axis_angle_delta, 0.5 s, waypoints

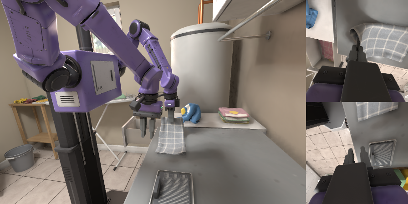R 376 -181 983, -9 0 -100, 100 -2 -9, 21. L 440 73 938, 0 12 -99, -2 -99 -12, 6. Base. Camera 508 -629 1222, -22 94 -25, 98 21 -6

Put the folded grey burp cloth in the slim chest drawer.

right position: 0.0 0.0 0.0
left position: -2.7 -0.4 14.1; rotation: -0.50 0.08 -0.86 15.6; gripper: 0.5
base: 0.0 0.0 0.0
